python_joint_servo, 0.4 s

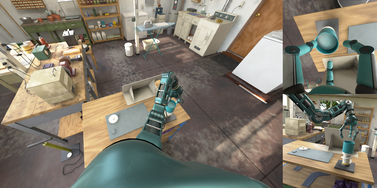R joints 36 42 78 -42 -109 -114, 451 -353 1100, 1 0 -100, 50 86 1, 81, tips 0 -48 152, 43 25 152, -42 24 152. Torso joints 824. Base. Camera 103 -21 1713, 60 -16 -78, -26 -97 0
arm.servo_j([0.625, 0.740, 1.361, -0.737, -1.910, -1.990])
arm.gripper.move(0.081)
arm.move_thumb(0.000, -0.048, 0.152)
arm.move_index(0.043, 0.025, 0.152)
arm.move_middle(-0.042, 0.024, 0.152)
torso.move(0.824)
base.move(0.000, 0.000, 0.000)

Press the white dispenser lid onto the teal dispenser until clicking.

arm.servo_j([0.404, 0.584, 1.685, -0.750, -1.987, -2.166])
arm.gripper.move(0.047)
arm.move_thumb(0.000, -0.030, 0.152)
arm.move_index(0.027, 0.015, 0.152)
arm.move_middle(-0.026, 0.015, 0.152)
